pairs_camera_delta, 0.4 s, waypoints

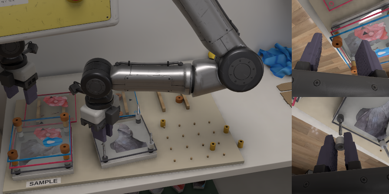R -113 94 1041, 0 80 60, 55 -50 67, 15. L -347 -7 1118, 1 80 60, 90 25 -35, 56. Base. Camera 1628, 0 -80 -60

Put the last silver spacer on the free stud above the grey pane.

R: position x=+1 y=+12 z=+9 grip=-15 | base forward=+0 left=+0 turn_left=+0.0
